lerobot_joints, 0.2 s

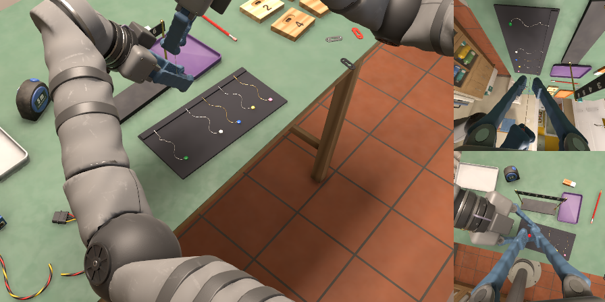R joints 62 15 -43 97 97 -138 87, 625 -63 233, 40 13 -91, 31 -95 0, 6. L joints 64 5 -46 55 -133 107 80, 627 -69 143, -15 -63 -77, 97 -23 -1, 14. Camera 176 349 748, 38 -46 -80, -77 -64 1
{"right_j1.pos": 61.8, "right_j2.pos": 15.4, "right_j3.pos": -42.8, "right_j4.pos": 97.4, "right_j5.pos": 96.9, "right_j6.pos": -138.5, "right_j7.pos": 86.8, "right_grip.pos": 5, "left_j1.pos": 64.0, "left_j2.pos": 4.9, "left_j3.pos": -45.7, "left_j4.pos": 55.1, "left_j5.pos": -133.3, "left_j6.pos": 107.4, "left_j7.pos": 80.4, "left_grip.pos": 11}

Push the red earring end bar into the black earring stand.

{"right_j1.pos": 61.7, "right_j2.pos": 15.4, "right_j3.pos": -42.8, "right_j4.pos": 97.4, "right_j5.pos": 96.9, "right_j6.pos": -138.5, "right_j7.pos": 86.8, "right_grip.pos": 0, "left_j1.pos": 64.0, "left_j2.pos": 4.9, "left_j3.pos": -45.6, "left_j4.pos": 55.1, "left_j5.pos": -133.4, "left_j6.pos": 107.4, "left_j7.pos": 80.4, "left_grip.pos": 0}
